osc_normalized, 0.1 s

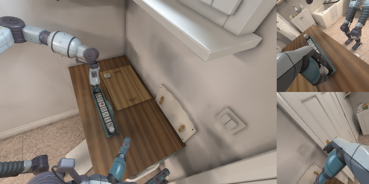R 680 -274 422, 79 46 -40, 46 -88 -10, 119, tips 21 -14 152, 30 130 154, 6 130 155. L 630 371 69, 3 20 -98, 11 97 20, 24, tips 20 -35 152, 34 -80 155, 8 -79 154. Base. Camera 590 -335 855, 32 54 -78, 91 -41 9

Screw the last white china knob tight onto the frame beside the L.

[0.000, 0.000, 0.000, 0.000, 0.000, 0.000, -1.00, 0.000, 0.000, 0.000, 0.000, 0.000, 0.000, 0.000, 0.000, 0.000, 0.000, 0.000, 0.000, 0.004, -0.008, -0.327, 0.85, 0.000, 0.000, 0.000, 0.000, 0.000, 0.000, 0.000, 0.000, 0.000, 0.000, 0.000, 0.000]
